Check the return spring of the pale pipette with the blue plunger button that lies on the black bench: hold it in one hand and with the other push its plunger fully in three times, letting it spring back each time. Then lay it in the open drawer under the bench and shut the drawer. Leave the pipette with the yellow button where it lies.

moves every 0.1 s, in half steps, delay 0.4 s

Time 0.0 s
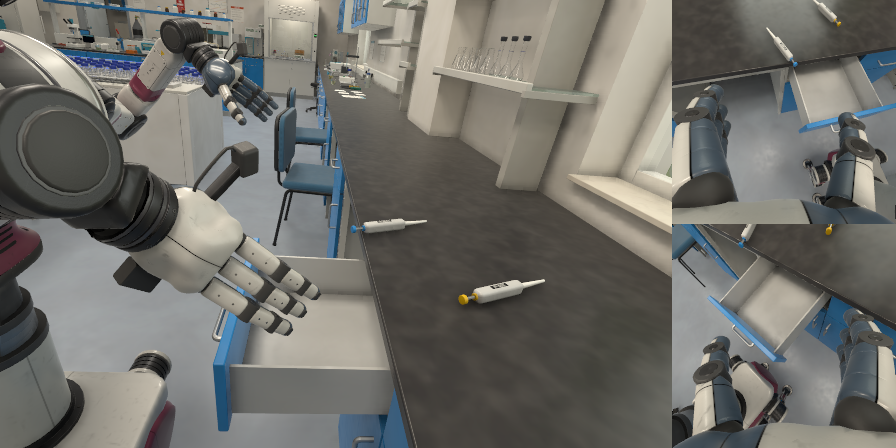C527 R483558335540568561573517434126t500425645i523574647m500574647r477574647e423502231 L457542472574565482477499403126t500576645i523426647m500426647r477426647e359558504

hold
Lr500498499
Lr500490495
Lr500486493
Lr500480489
Lr500485491
Lr500487491
Lr500491493
L500500500
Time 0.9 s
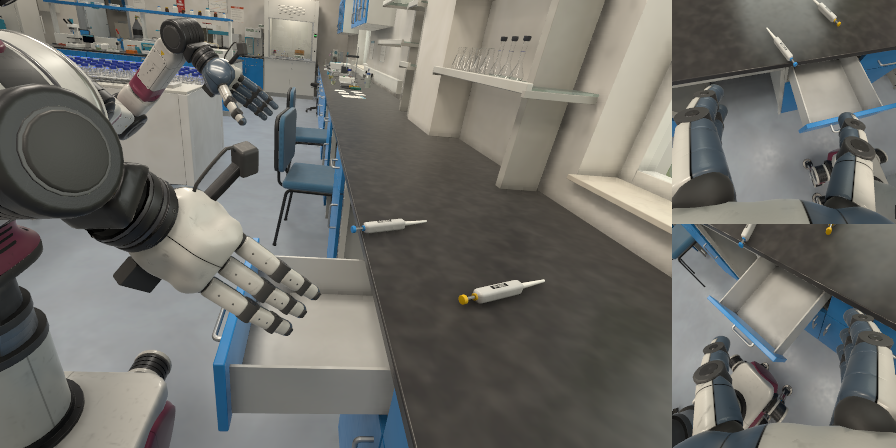C527 R483559335540568561573517434126t500425645i523574647m500574647r477574647e423502231 L457542472574565482477499403126t500576645i523426647m500426647r477415642e359558504

hold
Rt500507503i500496502m500496502r500496502
Rt500532510i500481507m500481507r500481507
Rt500566508i500458510m500458510r500458510
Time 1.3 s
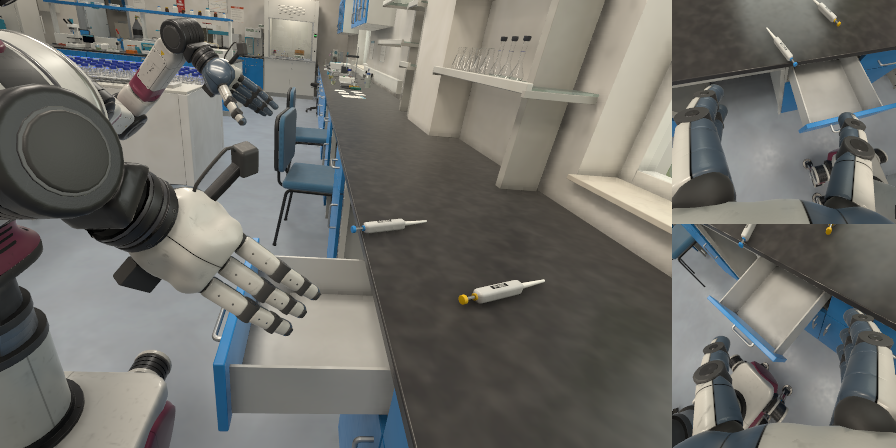C527 R483559335540568561573517434126t500425645i523574647m500574647r477574647e423502231 L457542472574565482477499403126t500576645i523426647m500426647r477400632e359558504

Rt500592493i500447507m500447507r500447507
Rt500591475i500451502m500451502r500451502
Ri500470499m500470499r500470499
Rt500530484i500493500m500493500r500493500
Rt500513492i500498499m500489498r500498499
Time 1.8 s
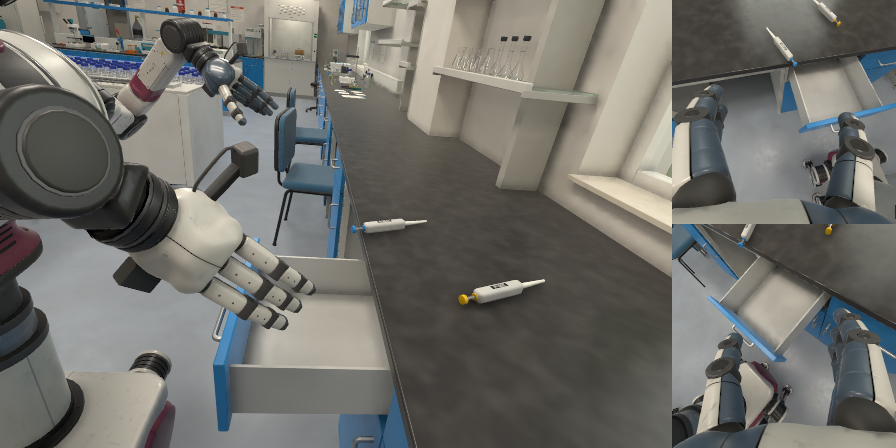C527 R483559335540568561573517434090t500449654i523557653m500557653r477557653e423502231 L457542472574565482477499403126t500576645i523426647m500426647r477398630e359558504

Rt500507494i500495492m500476490r500495492
Rt500492500i500491474m500477472r500491474
Rt500484500i500498458m500482457r500498458
Rt500484500i500505464m500487460r500505464
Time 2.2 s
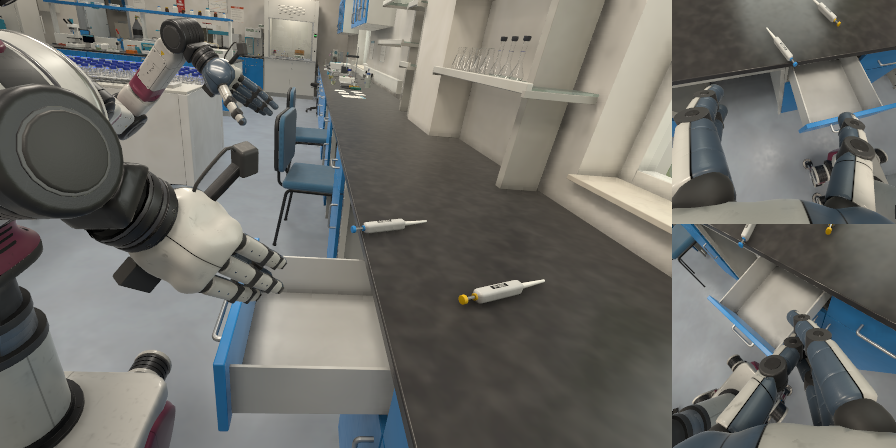C527 R483559335540568561573517434000t500519644i523513656m500530658r477513656e423502231 L457542472574565482477499403126t500576645i523426647m500426647r477398630e359558504

Rt500479504i500510478m500485465r500510478
Rt500492500m500497484
Rt500495499i500504497r500504497
Rt500501497m500500498
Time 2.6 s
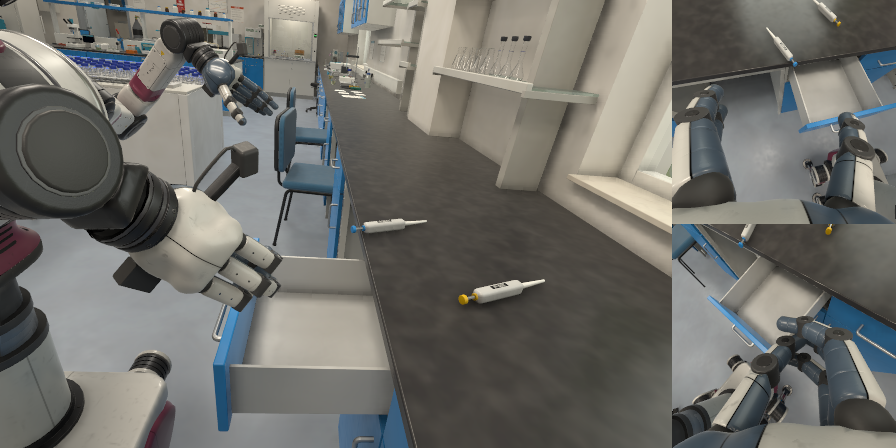C527 R483559335540568561573517434000t500517641i523501631m500528644r477501631e423502231 L457542472574565482477499403126t500576645i523426647m500426647r477398630e359558504

R500500503500498500500t500499500
R497498512502494499500t500499502i500500499r500500499
R493494530506488498500t500499502
R489490548509478496500m500499499
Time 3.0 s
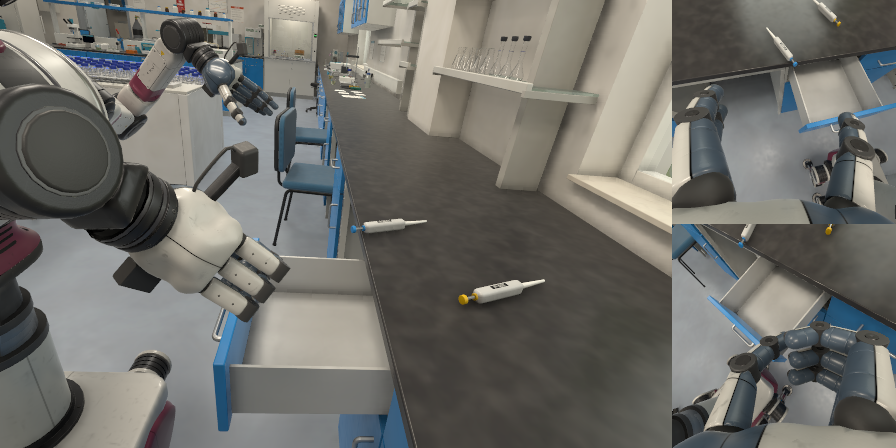C527 R483559335540568561573517434000t500501644i523511609m500513610r477511609e423502231 L457542472574565482477499403126t500576645i523426647m500426647r477398630e359558504

R485486567515472493500t500501501e535480529
R484480585520468490500t500501500e548478539
R484472601525466486500m500499500e559482548
R486464611532466483500e567488555
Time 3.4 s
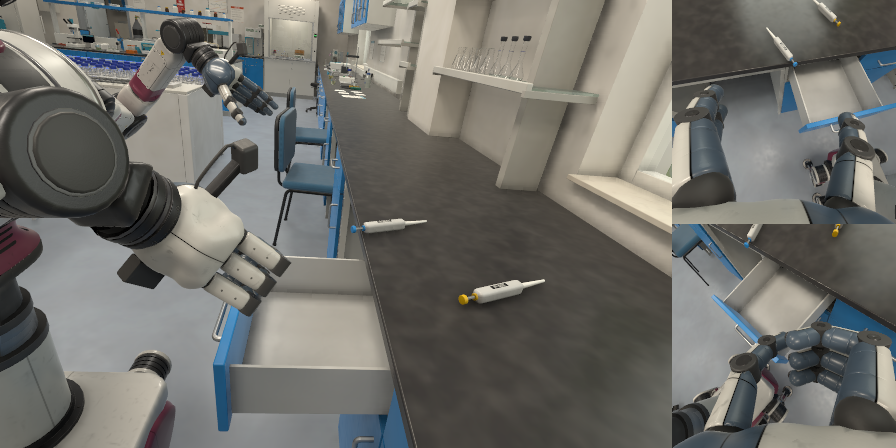C527 R482558339538567564576518437000t500499644i523511608m500513609r477511608e424501233 L457542472574565482477499403126t500576645i523426647m500426647r477398630e359558504

R493460616539472478500
R503456619541480474500e581508569
R510458618541490471500e584520577 Le497500500
R522466611540504470500e584532584
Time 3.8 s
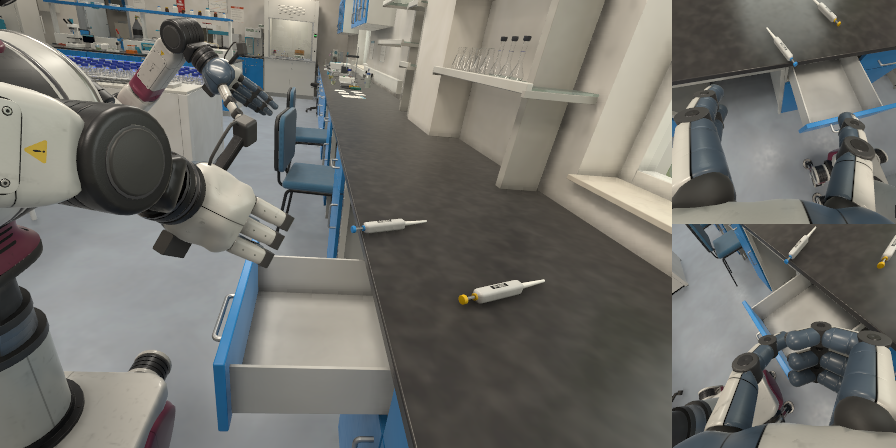C527 R479553356526555579589518458000t500500645i523511608m500512608r477511608e434496241 L457542472574565482477499403126t500576645i523426647m500426647r477398630e359558504

R532478601533518470500e581542589
R539494591524526472500e574548594
R539512578513534475500e567558597
R534528565503538478500e556562593
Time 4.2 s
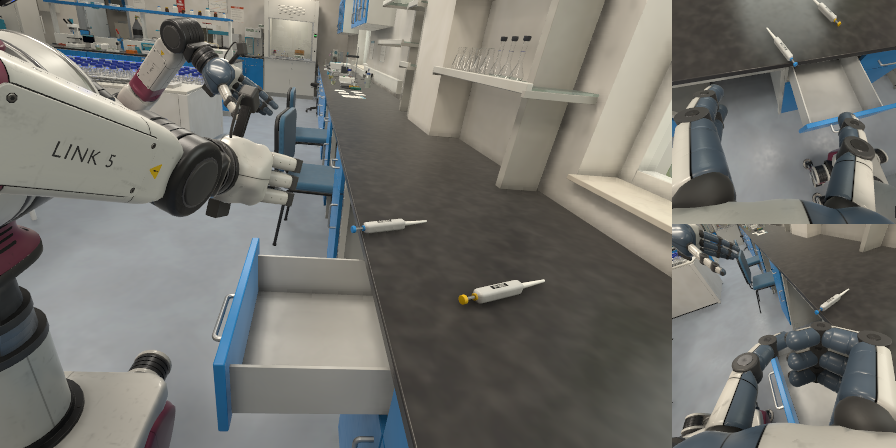C527 R479544382519527594597510477000t500500645i523511608m500511608r477511608e451496256 L457542472574565482477499403126t500576645i523426647m500426647r477398630e359558504

R529542551492540483500e545562589
R520552540483538488500e536560583
R510558530477532493500e526558573
R503554520476526495500e517550562
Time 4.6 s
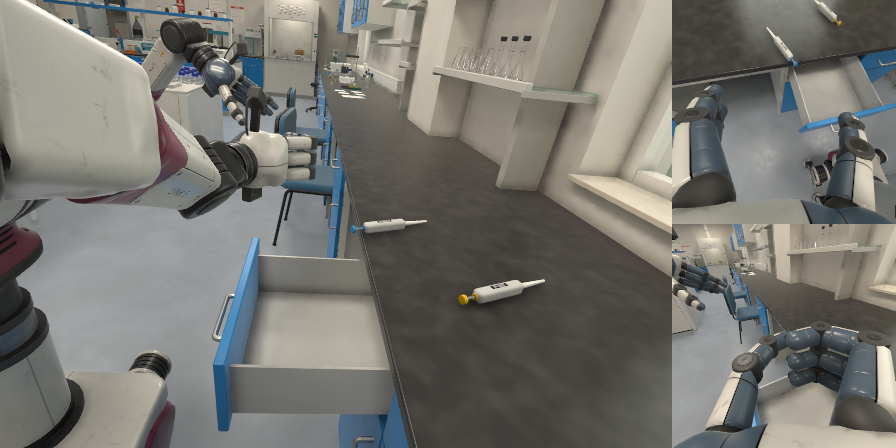C527 R487542402538506592592495462000t500500645i523511608m500511608r477511608e467505276 L457542472573565482477499403126t500576645i523426647m500426647r477398630e359558504

R495544514478520497500e512540552
R494534509482514499500e508530537
R496522505488508501500e503518523
R498510501496504501500
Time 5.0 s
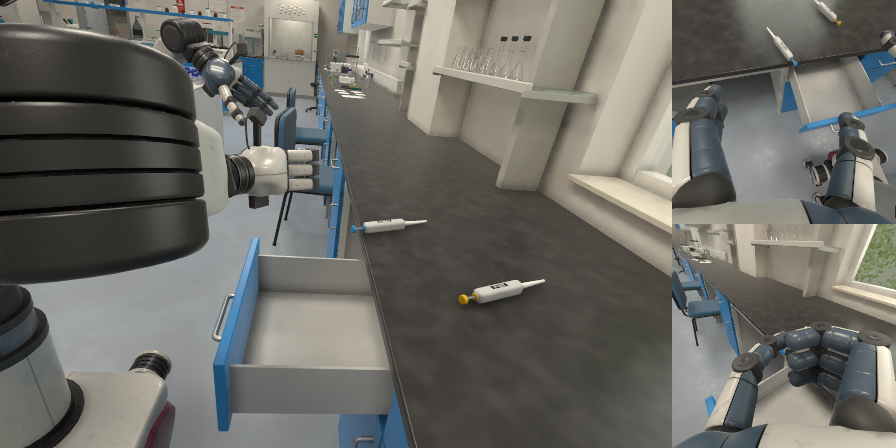C527 R492552411561510579579481441000t500500645i523511608m500511608r477511608e474518293 L457542472573565482477499403126t500576645i523426647m500426647r477398630e359558504

hold
hold
hold
L523506500500496503500t500498500i500503500m500503500
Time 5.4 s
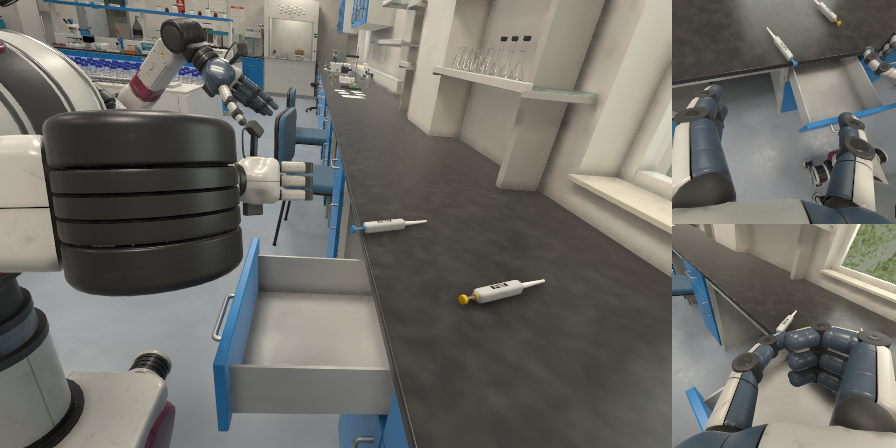C527 R491560413569520570572473436000t500500645i523511608m500511608r477511608e476524301 L457542472574565482477499403126t500576645i523426647m500426647r477398630e359558504

L550512500501490504500t500489500i500511500m500511500
L576520497499486506500t500488500i500512500m500512500
L592524495499482506500t500490500i500511500m500511500
L599528488500482507500t500492500i500511500m500511500
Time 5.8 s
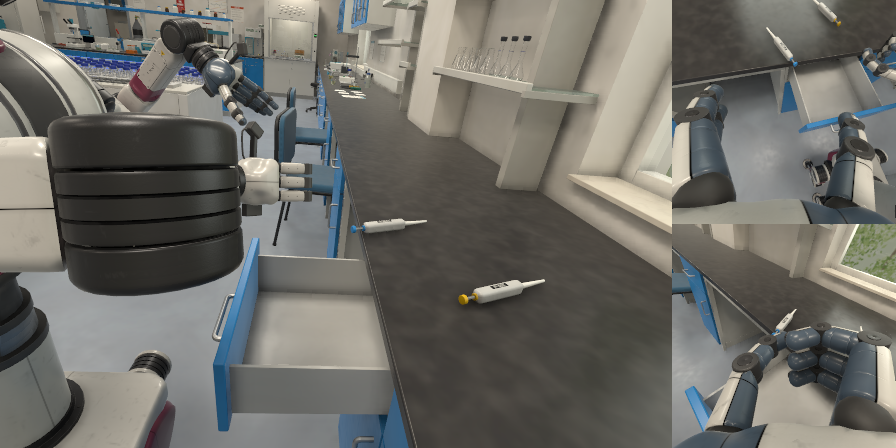C527 R491560413570520569572472436000t500500645i523511608m500511608r477511608e476524301 L457542472574565482477499403126t500576645i523426647m500426647r477398630e359558504

L599530482500482507500t500493500i500511500m500511500
L597532479500482507500t500494500i500511500m500511500
L595534476499480506500t500493499i500511500m500511500
L594536471499480506500t500493499i500511500m500511500
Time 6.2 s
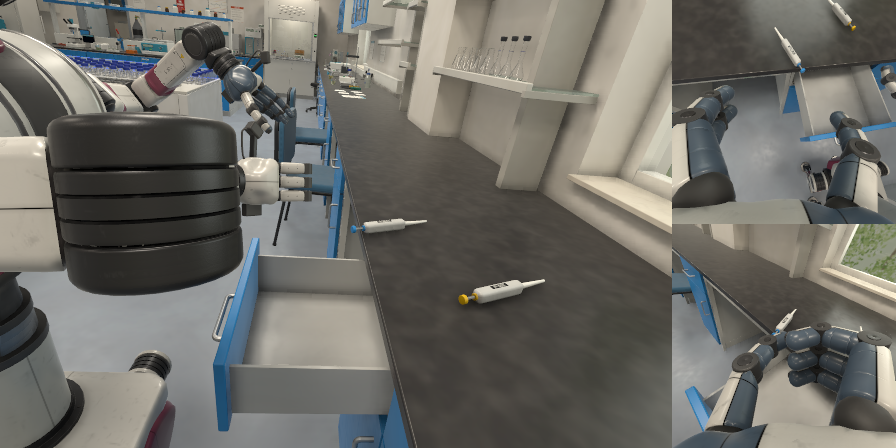C527 R491560413570520569571472436000t500500645i523511608m500511608r477511608e476524301 L469545472572568487484498401110t500565646i523437647m500437647r477398630e368547508

L594538468500482507500t500492499i500511500m500511500
L593540467500482507500t500491500i500512500m500512500
L592542465499480506500t500490500i500505500m500505500
L591544464500480507500t500490500i500505500m500505500
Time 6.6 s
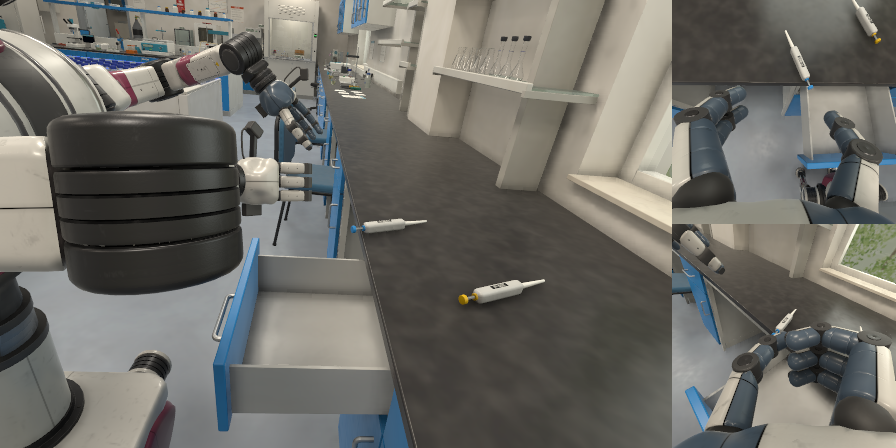C527 R491560413570520569571472436000t500500645i523511608m500511608r477511608e476524301 L492553468568573498499497400088t500557646i523452647m500452647r477398630e388531510

L589544462500480507500t500490500i500504500m500504500e613476444
R500500500 L585548460500480507500t500490500e607488439
L581554461499478508500t500497499i500504499m500504499e602496432
L573564470499480508500t500486497i500513497m500513497r500502502e589508435
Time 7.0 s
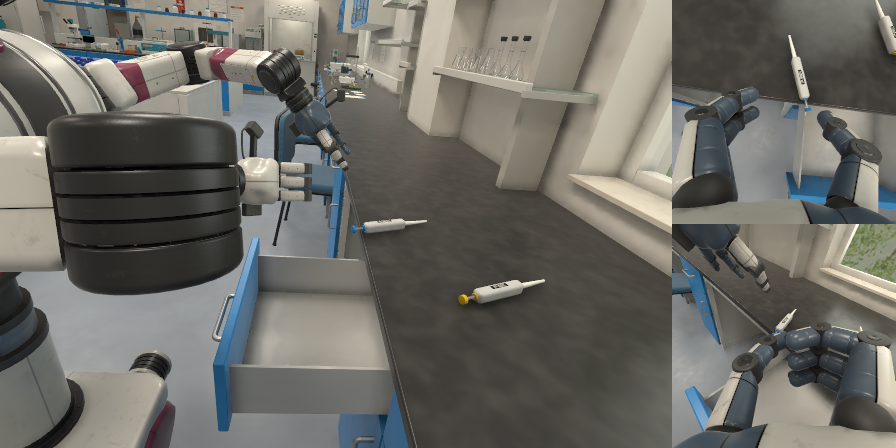C527 R491560413570520569571472436000t500500645i523511608m500511608r477511608e476524301 L512562461563577506513497401066t500548645i523464647m500464647r477398630e411519505

L561574481499482506500t500498500i500501500m500501500r500500499e573522444
L542572493500486503500t500488498i500506499m500506499r500501501e549528462
L523562500501492502500t500501501i500494501m500494501r500498498
L497536502
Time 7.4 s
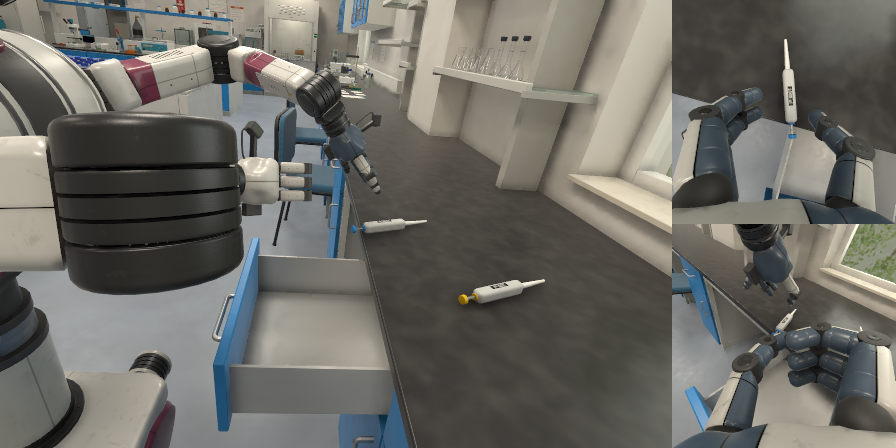C527 R491560413570520569571472436000t500500645i523511608m500511608r477511608e476524301 L528571454557581514526499403054t500539645i523467647m500467647r477398630e434515491

L480516500500498500500
L484506499
L494504499
hold
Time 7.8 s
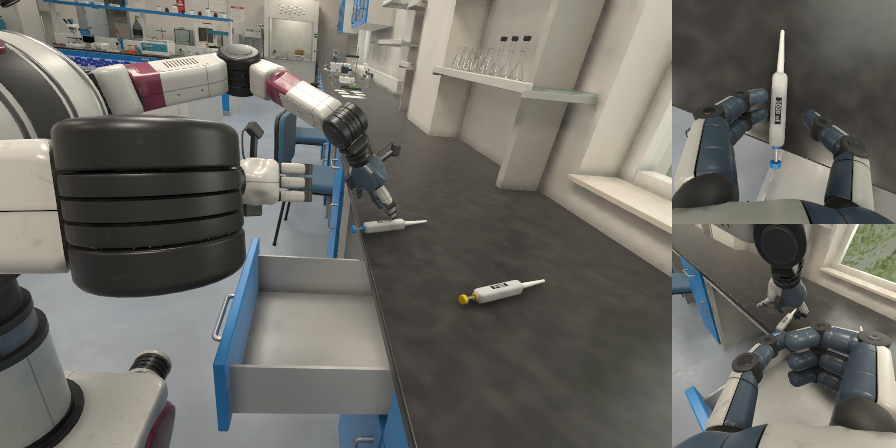C527 R491560413570520569571472436000t500500645i523511608m500511608r477511608e476524301 L539587451550584521537500407039t500530644i523473646m500473646r477400632e446520482

hold
L507510502t500496500i500504500m500504500r500498498
L514524505i500503500m500503500
L516534505t500485497i500511498m500511498r500501500
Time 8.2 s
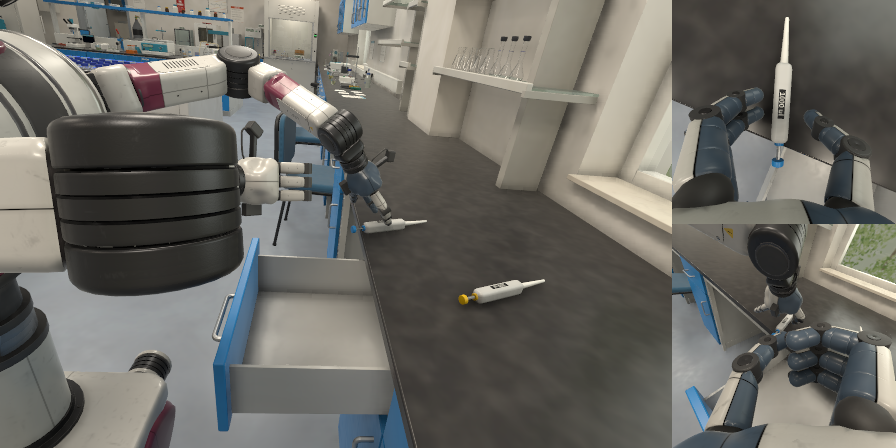C527 R491560413570520569572472436000t500500645i523511608m500511608r477511608e476524301 L536590451550584521538500408047t500533645i523469646m500469646r477399631e445520484

L514536505t500496500i500502500m500502500r500498498
L508528501t500486496i500511498m500511498r500499499
L503520500t500504501i500497501m500497501r500496496
Li500497501m500497501
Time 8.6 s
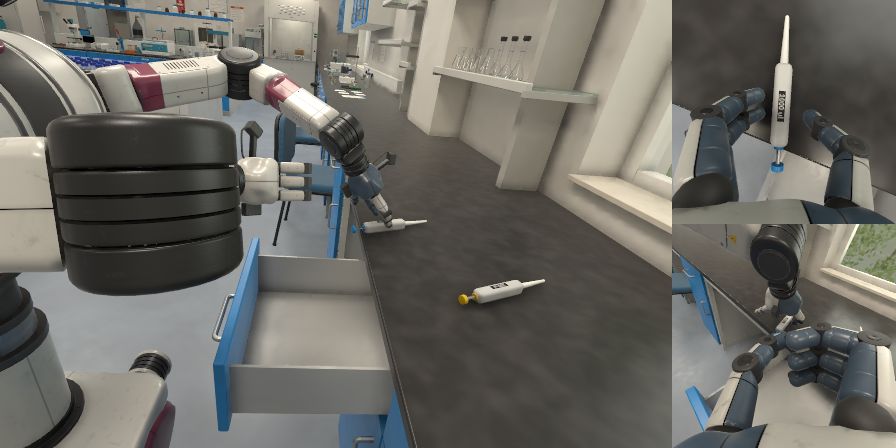C527 R491560413570520569572472436000t500500645i523511608m500511608r477511608e476524301 L538592451550584521538500408043t500531645i523471646m500471646r477400631e446522483

hold
Lt500506502
L500504500t500505501
L500500500t500509501i500496500m500496500r500496496
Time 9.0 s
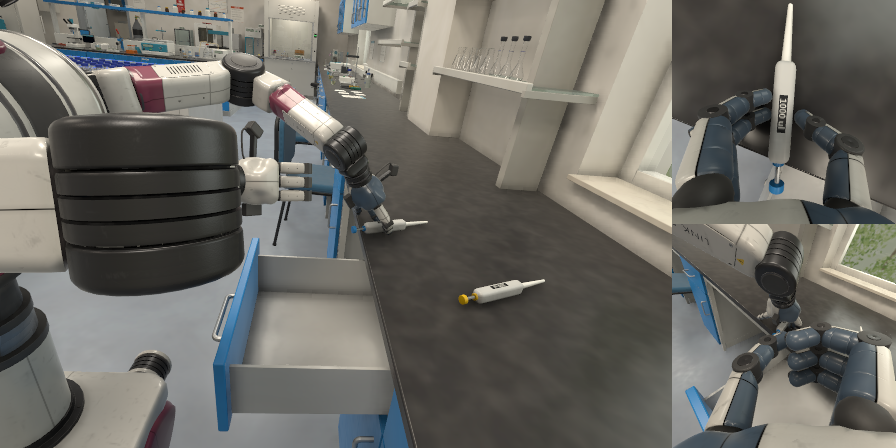C527 R491560413570520569572472436000t500500645i523511608m500511608r477511608e476524301 L540598452550584521538500408025t500521643i523478645m500478645r477402633e448524481

L500484500t500512501i500495500m500494500
L502466499t500512501m500495500
L498452497t500504500
L492456496t500499500r500496497
L486476495i500499500
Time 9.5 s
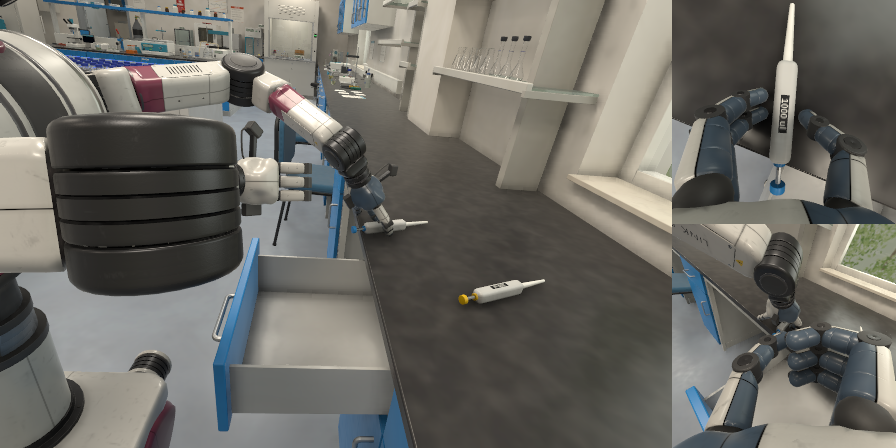C527 R491560413570520569572472436000t500500645i523511608m500511608r477511608e476524301 L540598452550584521538500408035t500527644i523473647m500473646r477403634e448524482

L482498493t500497500
L488504494r500496496
L496502498
Lr500496497
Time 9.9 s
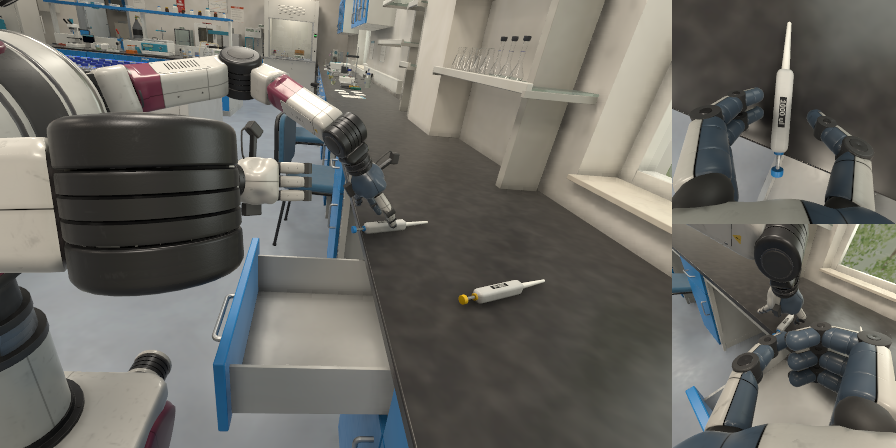C527 R491560413570520569572472436000t500500645i523511608m500511608r477511608e476524301 L539590451550584521538500408051t500536645i523469647m500468646r477403634e446520482

Lr500498498
L501502502t500495500i500504500m500504500r500497497
L508512504t500495499i500503500m500503500r500499499
L514524505t500484496i500512498m500511498r500503503
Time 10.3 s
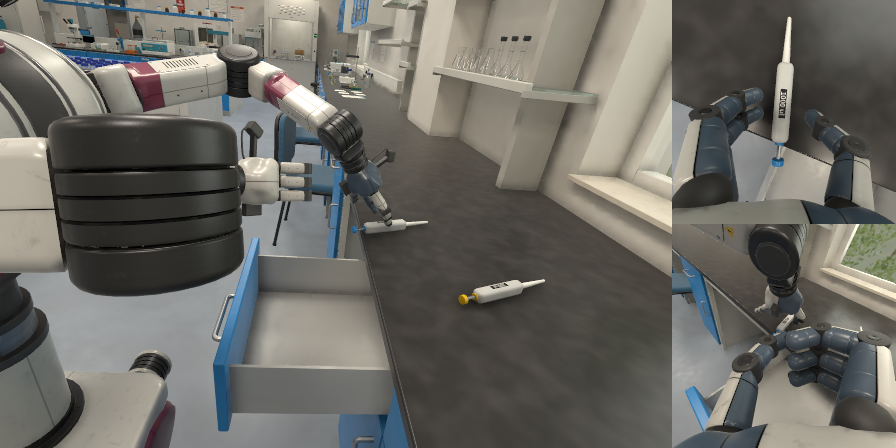C527 R491560413570520569572472436000t500500645i523511608m500511608r477511608e476524301 L536590450550584521538500408048t500534645i523468647m500468646r477401632e445520483

L516532505t500496499i500503500m500503500r500499500
L514536505t500486497i500511498m500511498r500503503
L507528502t500505502i500497501m500498501r500498498
L501520502m500497501
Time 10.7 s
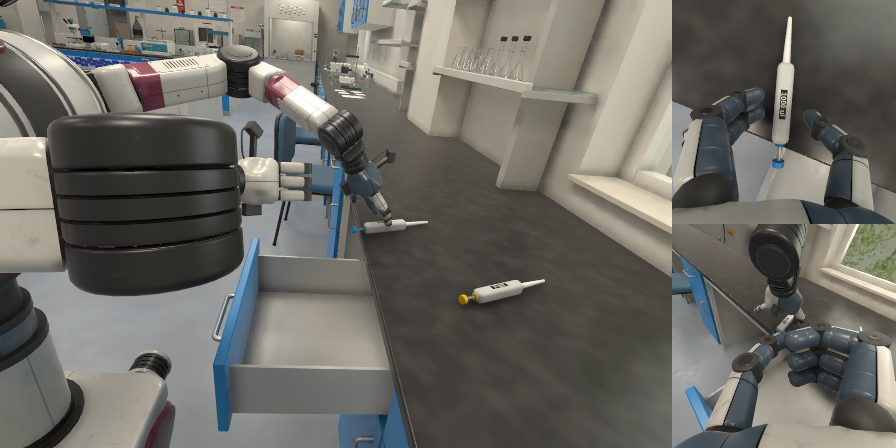C527 R491560413570520569572472436000t500500645i523511608m500511608r477511608e476524301 L537590450550584521538500408045t500532645i523470647m500470647r477398630e446520483

L500510500
Lr500497497
hold
Lt500504501
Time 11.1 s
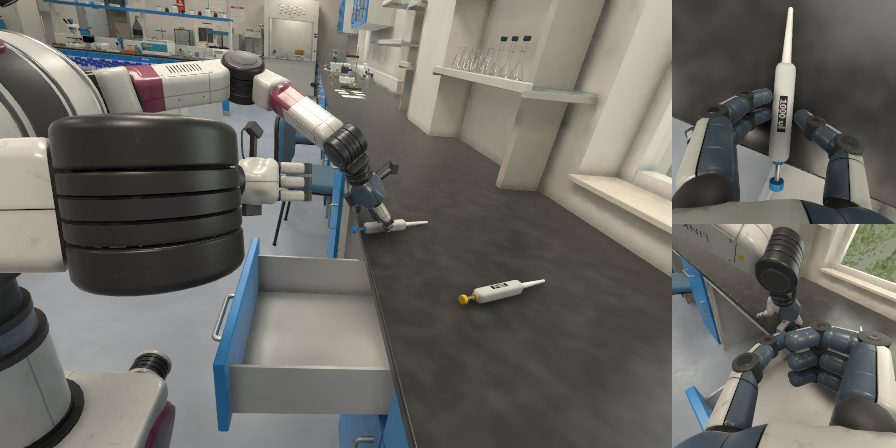C527 R491560413570520569572472436000t500500645i523511608m500511608r477511608e476524301 L540597451550584521538500408025t500521643i523478645m500478645r477400632e448523481

L500500500t500508501i500497500m500496500r500497497
L500484500t500511501i500495500m500493500
L500466500t500512500m500494500
L497454500t500505500m500497500e490486507
L492456496t500500499
